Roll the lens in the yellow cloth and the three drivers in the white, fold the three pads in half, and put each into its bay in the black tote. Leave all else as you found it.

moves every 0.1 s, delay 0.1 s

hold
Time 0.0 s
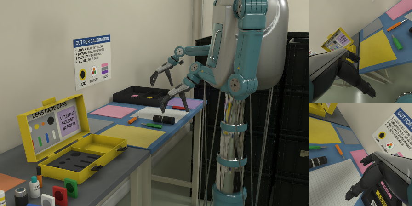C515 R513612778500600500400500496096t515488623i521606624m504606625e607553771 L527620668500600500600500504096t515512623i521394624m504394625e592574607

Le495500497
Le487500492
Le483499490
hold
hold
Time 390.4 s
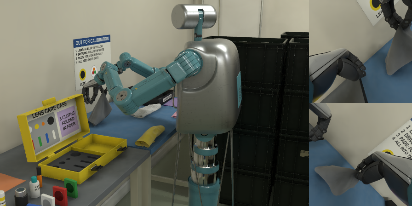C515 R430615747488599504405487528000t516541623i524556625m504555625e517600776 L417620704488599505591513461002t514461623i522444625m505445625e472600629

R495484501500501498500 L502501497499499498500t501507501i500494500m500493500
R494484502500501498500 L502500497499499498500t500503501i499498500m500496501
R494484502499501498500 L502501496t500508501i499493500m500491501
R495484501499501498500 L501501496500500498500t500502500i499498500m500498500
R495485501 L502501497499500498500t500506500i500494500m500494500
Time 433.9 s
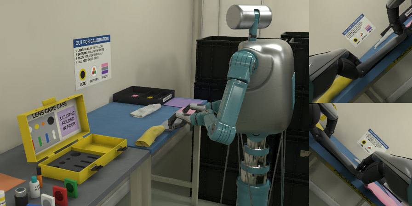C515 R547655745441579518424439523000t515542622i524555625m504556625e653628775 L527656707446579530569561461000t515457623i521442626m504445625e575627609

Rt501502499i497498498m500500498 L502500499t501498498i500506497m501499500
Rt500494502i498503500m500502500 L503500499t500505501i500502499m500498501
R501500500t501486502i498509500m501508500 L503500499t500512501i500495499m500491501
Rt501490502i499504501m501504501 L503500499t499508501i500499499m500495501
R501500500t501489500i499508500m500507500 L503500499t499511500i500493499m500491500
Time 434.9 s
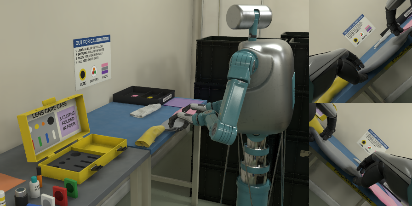C515 R548655745441579518424439523026t515526625i521567625m504567626e654628775 L529656705446579530569561461023t515472624i521434625m504434626e576627608

Rt500494500i500506500m500506500 L502501500t500506500i500494500m500494500
R501500500t500498500i500501500m500502500 L502500499t500502500i500498500m500498500
R502499499t500493500i500507500m500507500 L503498498t500507500i500493500m500493500
R504498498t500498500i500501500m500501500 L505498498t500502500i500498500m500498500
R505496498t500494500i500505500m500505500 L506496498t500506500i500494500m500494500
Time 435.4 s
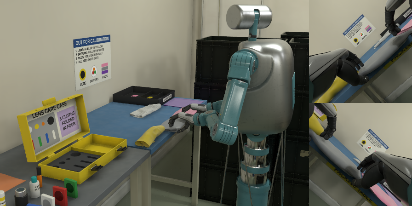C515 R548655745441579518424439523037t515521625i521573625m504573626e654628775 L531656705446579530569561461036t515478624i521428625m504428626e577627607

R506495498t500496500 L506494498
R505494498 L505493498
R503492498 L504492498
R500489500500501499500 L500489499500499499500
R497486501499501498500 L497486501499499498500e492499502
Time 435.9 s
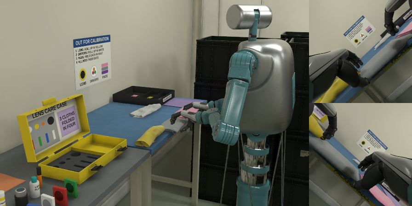C515 R551652744441579518424439523047t515516625i521578626m504578626e656628775 L534652704447579530569561461047t515484624i521422625m504422626e578627606

R493482503499501496500 L494482503498500496500
R490480504498501494500e482500505 L491480504497500495500
R488478505497500493500 L488478505496499493500
R487477505497500492500 L488477506496499492500
R486479505498501491500 L487479506496499492500
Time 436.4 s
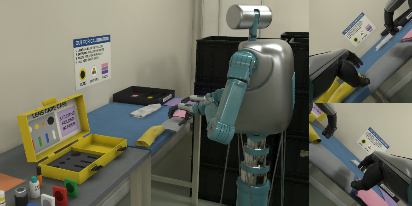C515 R547643745448584516420446526048t515515625i521578626m504578626e649628777 L530643705453584526574554460047t515484624i521422625m504422626e572626610

R485481506498501491500 L486482506496499492500
R482483507497501491500 L483484507495500492500
R480486509497500491500 L480485509495500492500
R476487511497500490500 L476487510495499491500
R472487512496501489500e458488502 L472487512495499490500e472488527
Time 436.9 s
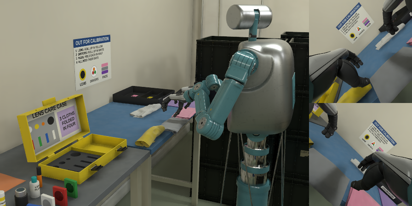C515 R539634749463592512412461529048t515515625i521578626m504578626e632627777 L522634709466592518582538457047t515484624i521422625m504422626e562625621

R469487513496501488500 L469488513495499489500
R469489514496501489500 L468488512495500489500
R471490513496500490500 L470490512495500490500
R474491512497500491500 L473491511495499492500
R479493510498500493500 L479493509497499494500
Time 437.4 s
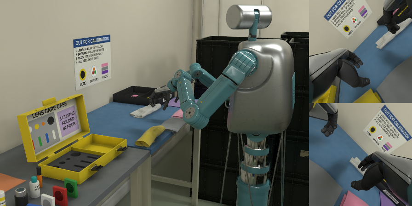C515 R524628755484599505407483532048t515515625i521578626m504578626e611619777 L507628715485599508587517455047t515484624i521422625m504422626e548617635

R484496507498500495500 L484495506498500495500
R491497504 L492498503
hold
L500500500
hold
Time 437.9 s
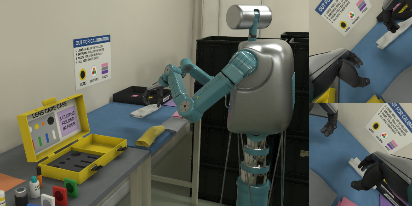C515 R517626758492600503406491532048t515515625i521578626m504578626e603614776 L500626718492600504589509454047t515484624i521422625m504422626e544613642

hold
hold
L499500500
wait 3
B502497496
B506487484
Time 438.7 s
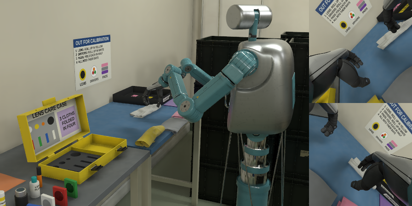C515 R517626758491600503406491532048t515515625i521578626m504578626e603615776 L500626718492600504589509455047t515484624i521422625m504422626e543613642

R500501501 B511473468
B515460453
B518451443
B519448439
L500500500 B519449440
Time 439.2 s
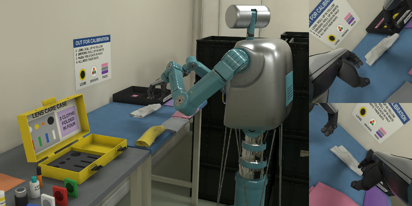C515 R530626792492600504411491545048t515515625i521578626m504578626e617615797 L507626754493600505581509443047t515484624i521422625m504422626e540613673

L500500499 B517454445
B514463456
B510475470
B505489486
hold
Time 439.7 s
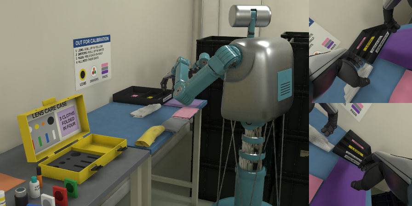C515 R555626835492600505421491561048t515515625i521578626m504578626e641615823 L525626802494600506569509428047t515484624i521422625m504422626e542613715

hold
hold
hold
hold
hold
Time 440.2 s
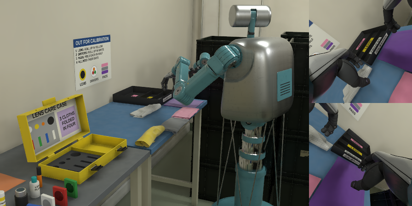C515 R555626835493600505421491561048t515515625i521578626m504578626e642615823 L525626802494600506569509428047t515484624i521422625m504422626e541613716

R501505506500498500500i500501500m500501500 L504505505500498500500t500501500
R503510514499496499500 L508510510499496499500
R504514519499495499500 L512514514499495499500e506499513
R504515521499494499500t500499500i500501500 L512515516499494499500i500499500m500499500e503496513
R504517522499493499500 L512516517499493499500e507497516
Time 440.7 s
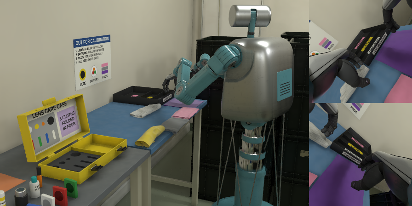C515 R556629840494600504418492557049t515515625i521578626m504579626e645615826 L528630806495600505572507432048t515485624i521422625m504422626e544613719

R505518524499493498500m500501500 L513518518499493499500t500501500
R505519524499493499500 L515519518499493499500
R504519524500493499500t500499500i500501500 L515519518499493499500i500499500
R505520524500493499500 L514519518499493499500
R504518524499493499500 L514519518500493499500m500499500
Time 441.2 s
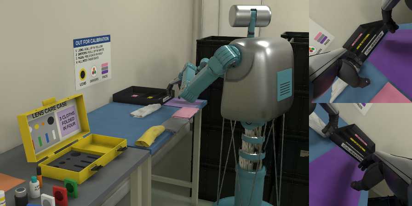C515 R558639852496600502411496546050t515514625i521579625m504579626e651613830 L535639815496600502581504442050t515486624i521421625m504421626e551613729

R504518522499494499500 L513518516500493498500e511495517
R504517519500494499500 L512517515500494498500e505491516
R503515517500495499500 L510515513500495499500e503490514
R503514514500496499500m500501500 L508514510499496500500t500501500e503491512
R502512510500497499500 L506511507500497499500e502493508
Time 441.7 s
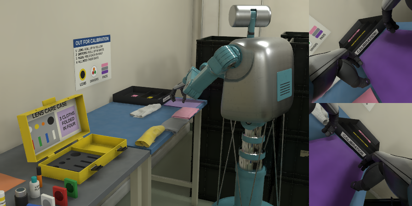C515 R560649863498600501407498536051t515514625i521580625m504580626e652611833 L542649823499600501588502452051t515486624i521420625m504420626e556610738

R501510506 L503509504500498499500e500495505
R500507502 L501508502e499497502
R500507500 L500506501e498498501
R500505500 L500505500e497498500
R500505500 L500505500e496498500
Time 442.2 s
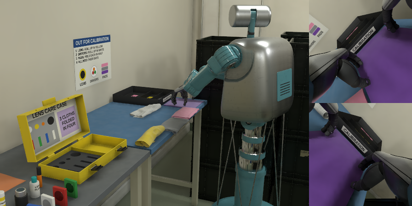C515 R561654866499600501406499533052t515514625i521580625m504580626e651611833 L544654826499600500589501455051t515486624i521420625m504420626e556607741

R500505500 L500505500e496497500
R500504500 L500504500e497497500
R500503500 Le497497500
L500502500t501500500
Li500499500
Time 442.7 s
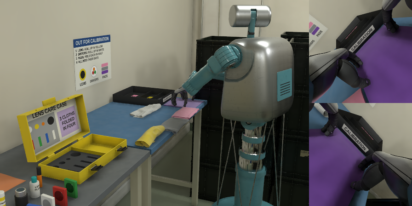C515 R561656866499600501406499533052t515514625i521580625m504580626e651611833 L544656826499600500589501454051t514486624i521420625m504420626e555605741

Rt501499500 L500502500
Ri500501500
Lm501499500
Rt501500500i500499500 Lt501498500i500501501m501502500
Rt501505500i500497500m500498500 Lt501496500i500502500
Rt501509499i500494499m500497499 Lt501491499i500505499m500503499
Rt501511499i500493499m500496499 Lt501488499i500507499m500504499
Rt501512498i500492499m500495499 Lt501488498i500508499m500505499
Rt500511498i500493499m500494499 Lt501488498i500508499m500506499
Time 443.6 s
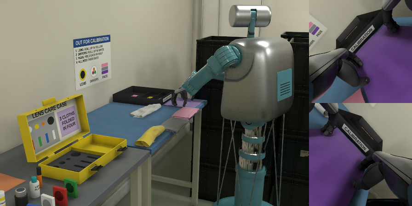C515 R561656866499600501406499533041t516520624i521574625m504578625e651611833 L544656826499600500589501454041t515479624i521425625m504423625e555605741

Rt500510498i500493499m500494499 Lt501490498i500507499m500506499
Rm500495500 Lt500494499m500505500
Rt500504500i500496500m500496500 Lt500496500i500503500m500505500
Ri500497500 Li500503500
Rt500503500i500496500m500497500 Lt500497500i500503500m500504500
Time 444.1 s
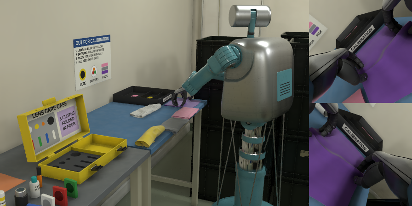C515 R561656866499600501406499533023t516531622i521568624m504571624e651611833 L544656826499600500589501454023t516469622i521433624m505429624e555605741

Rt500503500i500496500m500496500 Lt500496500i500504500m500504500
Rt500502500 Lt500498500i500502500m500504500
Rt500499500i500499500 Lt499501500
Rt500498501 Lt499502501
Rt500497501 Lt499503501i500499501
Rt499497501i500501500 Lt499503501
Rt499496501m500500501 Lt499504501
Ri500501501 L500499499e496496500
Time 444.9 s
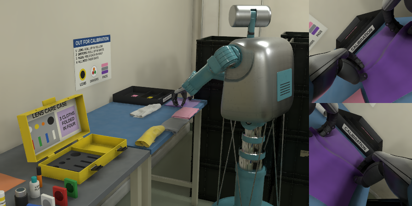C515 R561656866499600501406499533020t516531623i521565625m504567624e651611833 L544656826499600500589501454020t516468623i521435625m505432625e555605741

L500496499m500502500e493494501
L500495500i500499500e493493501
L500494501e495494501
Rm500499500 L500495501t500502500i500498500m500499500e495494501
L500496500t500503500i500498500m500498500e495494501
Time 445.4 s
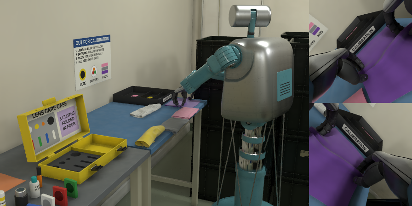C515 R561656866499600501406499533022t515529624i521565625m504567625e651611833 L544654826499600500589501454023t515472624i521434625m505434625e552603742

Lt500509500i500492500m500491500e496495501
L499498501t500503500i500497500m500497500
Lt500507500i500493500m500493500e496495501
Lt500506500i500494500m500495500
L500499500i500495500
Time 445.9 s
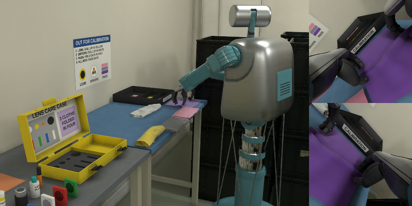C515 R561656866499600501406499533022t515529624i521565625m504567625e651611833 L544653826499600500589501454035t515478624i521428625m505428625e550600742

hold
L500500500
hold
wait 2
L499500500t500497500i500502500m500502500e497495501
L497500501t500495500m500501500e495493501
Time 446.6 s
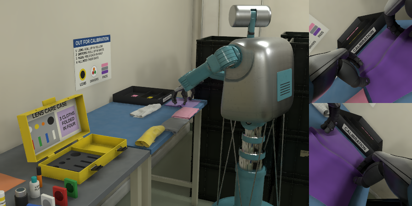C515 R561656866499600501406499533022t515529624i521565625m504567625e651611833 L544653826499600500589501454045t515484624i521423625m504423625e550600742

L496499501t501486498i500508499m500503499
L496499501t500496500i500504500m500504500
L496499501t500497501i500504501
L496499500t500500501i500503501m500505501
L497499500t500497500i500505500
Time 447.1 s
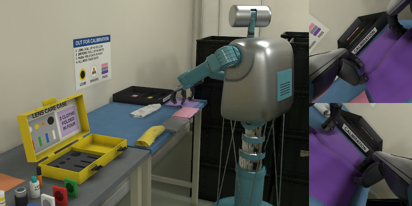C515 R561656866499600501406499533022t515529624i521565625m504567625e651611833 L542652826499600500589501454032t515476624i521429625m505428625e548598743

L498500501t500496500i500505500m500504501
Lt500499500i500502500m499500500
L500502500t500494499i500505499m500502499
L500503500t500499500i500501500m500503500
L500505500t500497499i500503499m500502499
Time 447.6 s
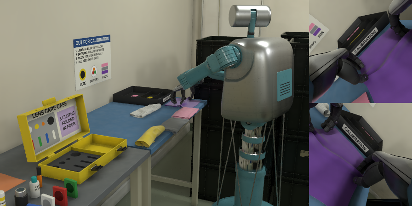C515 R561656866499600501406499533022t515529624i521565625m504567625e651611833 L541652826499600500589501454024t515472624i521435625m504431625e548598743

L500505500t500495499i500504499m500503500
L500505500t500502500i500499500m500501500
L500505500
L500505500
L501504500t499503501
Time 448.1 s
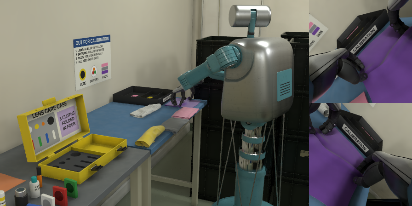C515 R561656866499600501406499533022t515529624i521565625m504567625e651611833 L541655826499600500589501454019t516469624i521436625m504435625e549598743

L501504500t499503501e499497501
Lt499504501
hold
Lt500505501
Lt500506502
Lt500503501i500501500m500502500
Lt501498500i500502500m500501500
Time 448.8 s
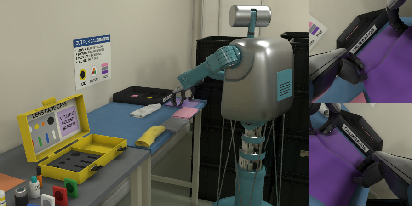C515 R561656866499600501406499533022t515529624i521565625m504567625e651611833 L541655826499600501589501454019t515469624i521435625m504435625e548598743

Rt500498501 Lt501493498i500506498m500503499
Rt500497501i500502500m499500500 Lt501491498i500507498m500503499
Rt500500501i500499500m500498500 Lt501490497i500506498m500504499
Rt500502500i500497500m500499500 Lt502488497i500506499m500504499
Rt501507498i500494499m500497499
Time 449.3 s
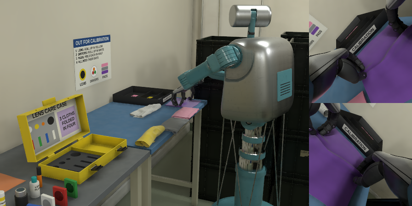C515 R561656866499600501406499533022t515529624i521565625m504567625e651611833 L542656826500600500589501454008t515463622i521443623m504439624e548598743

Rt501510497i499493498m500496499 Lt501493498
Rt501510497i499493498m500496499 Lm500502500
Rt501512497i499492498m500495499 Li499503499m500502500
Rt501512496i500491497m500495498 Lt501492498i499504499m500503500
Rt502517493i500488495m500493497 Lt502489496i499506498m500503499
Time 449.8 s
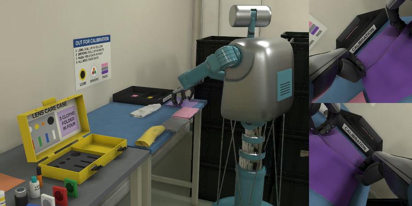C515 R561656866499600501406499533005t516540622i520558624m504562624e651611833 L541656826500600500589501454002t515460622i521444623m504442624e548598743

Rt502518493i500487495m500493498 Lt502486495i500509497m500504499
Rt502518492i499487495 L498502500t502483493i500511496m500505498
Rt501518492i499486495m501495499 Lt503481492i499512495m500505498
Rt501519491i499485494m501494498 Lt503479491i499514495m500505498
Ri499484494 Lt503478490i499514494m500505498
Rt502520491m500494498 Li499515494m501506498
Ri499484494 Lt503477490
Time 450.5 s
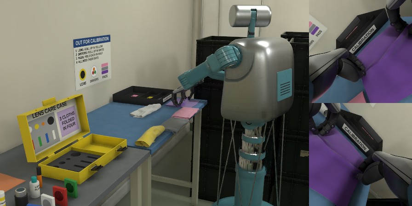C515 R561656866499600501406499533001t517541622i521557624m505557623e651611833 L541656826500600500589501454000t515460623i521445624m504445623e548598743

Rt502521491i500483493
Rm500494498 Li500515493m500506497
Lt504476489i501516493
Rt502522490 Lm500507497
R500501500i498482493m500494497
hold
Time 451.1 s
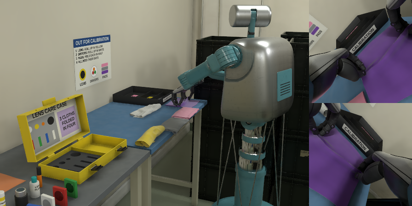C515 R561656866499600501406499533001t517541622i521557625m504556624e651611833 L541656826499600500589501454000t515459623i523448624m504446624e548598743

hold
Rt503523490m501494498
Li496510495m500508496
Ri502482492m501493497
Ri502481492
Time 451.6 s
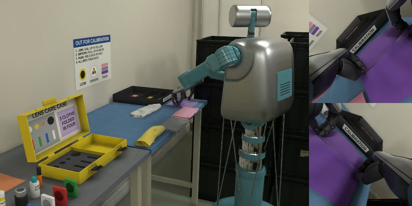C515 R561656866499600501406499533000t515541623i518557625m504556624e651611833 L541655826499600501589501454000t515455622i523451623m504445624e548598743

R500499501 L499501498
R500498501 L499500498i499512494
R500496501 L499498499
R500495501 L500497499
R500494501 L500495499i499513494
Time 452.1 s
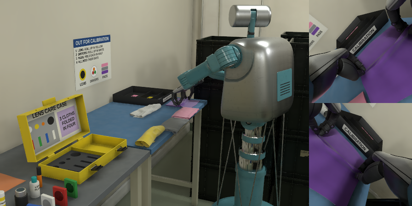C515 R561655866499600501406499533000t516541623i518557625m505555624e651611833 L541655826499600501589501454000t514455622i521449623m503445624e548597743

R499494500 L500494499
R499493500 L500494499
R499493501 L501494500m502509496
R500493501 L501494500
R500494500 L501494500t505479490
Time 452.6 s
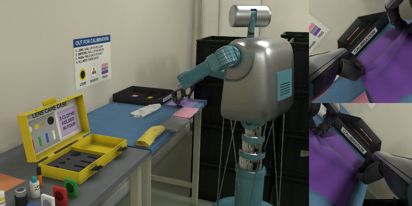C515 R561652866499600501406499533000t516541623i518557625m505555624e651610834 L542652826499600500589501454000t513455622i518449624m503444624e547597743

R500495500 L501494500
R499495500 L501494500
R499495500 L500495500t504503503i503500502m500503501
R500496499 L500496500
R500497499 L501497500t504503502i502500501m500499500
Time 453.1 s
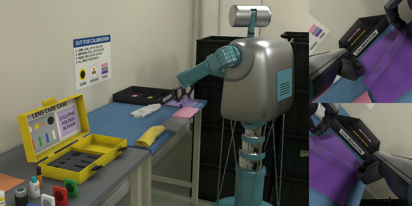C515 R561649867499600501406499533000t516541623i518557625m505555624e651609834 L542649826499600500589501454000t511455622i519449624m505446625e547596743

Lt504489497i500507497m500504498
Lt503492498i500505498m500503499
Lt503497499i500501499m500502499
R500500500 L500500500m500502499
L501499500500500499500t502500500i499500500m500500499
L502499500499500498500t502503500i500498500m500499500
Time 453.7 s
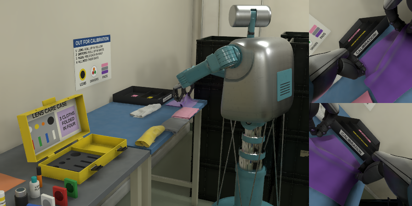C515 R561648866499600501406499533000t516541623i518557625m505555624e651609835 L542648826499600500589501454000t513456623i521448625m504447625e547596743

L502499500498500497500t502510501i500491501m500493500
L502498501498500496500t502504501i500497500m500498500
L502498501498500497500t501507501i500494500m500494500
L502499500498500497500t500502500i500499499m500498500
L501501500499500497500t500508500i500493500m500492500
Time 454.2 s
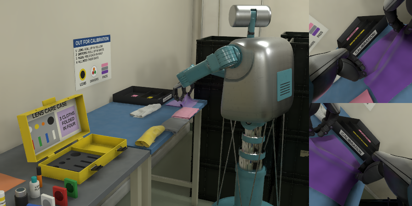C515 R561648866499600501406499533000t516541623i518557625m505555624e651609835 L544647826505600497589495455005t515463625i521443625m504443625e547595744

L500502500499500498500t500502500i500498500m500499500e498496501
L500503499499500498500t500506500i500494500m500494500
L500503499t500502500i500498500m500498500
L500505499499500499500t500507500i500493500m500493500
L500506500499500499500t500502500i500498500m500499500e499497501
